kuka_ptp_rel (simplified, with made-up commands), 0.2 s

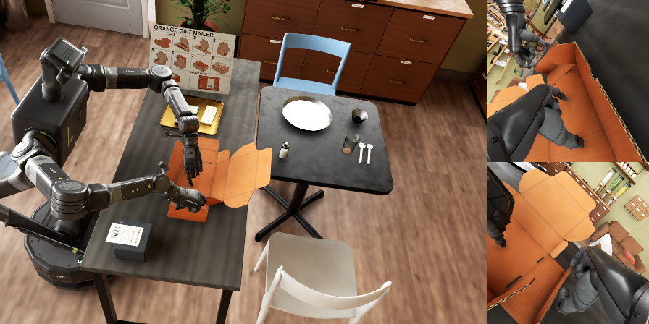R joints 127 43 -129 101 67 -35 58, 605 -189 69, 10 3 -99, 96 28 11, 30, tips 16 16 107, 16 78 108, 6 43 74, -10 41 66, -21 39 60. L joints 92 28 -87 87 90 -51 -28, 569 16 16, 18 3 -98, -17 99 0, 57, tips 15 3 125, 15 -96 125, 6 -44 74, -10 -40 66, -22 -39 59. Torso joints 174. Base. Camera 738 -1106 1385, 2 67 -74, 99 11 13

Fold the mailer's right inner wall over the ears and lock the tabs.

R: GRIP(31.7)
L: GRIP(42.5)
